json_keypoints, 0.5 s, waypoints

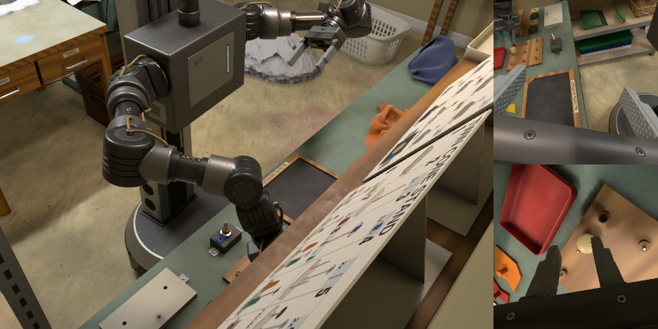R 666 -390 71, 41 9 -91, -69 -62 -37, 36. L 397 89 309, -9 -87 -48, -89 29 -36, 110. Base. Camera 913 -952 980, -41 61 -68, 81 58 4
{"right": {"points": [616.9, -400.2, 180.5, 685.3, -372.2, 81.9, 646.7, -406.9, 61.1]}, "left": {"points": [407.9, 193.8, 366.2, 339.5, 108.0, 285.1, 454.6, 70.2, 332.2]}, "base": [0.0, 0.0, 0.000]}

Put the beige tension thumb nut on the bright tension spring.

{"right": {"points": [619.8, -405.1, 146.8, 684.9, -371.7, 47.7, 646.1, -406.1, 26.5]}, "left": {"points": [407.8, 193.9, 366.1, 339.4, 108.1, 285.0, 454.5, 70.3, 332.2]}}
